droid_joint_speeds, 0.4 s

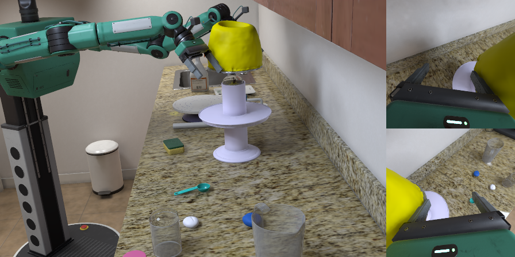R joints 100 -1 -99 36 -110 63 49, 924 -36 359, 68 -11 -73, -11 -99 5, 106. L joints 80 16 -36 44 -146 72 9, 945 285 355, 68 -1 -73, -5 -100 -4, 106. Torso joints 778. Base. Camera 1639 -1302 687, -50 80 -34, 86 51 -8

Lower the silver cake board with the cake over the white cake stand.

[-0.05, 0.08, -0.06, 0.21, -0.08, -0.03, 0.18, 0.00, -0.15, 0.07, -0.01, 0.18, 0.00, -0.02, 0.07, 0.00, 0.000, 0.000, 0.000, 0.000]
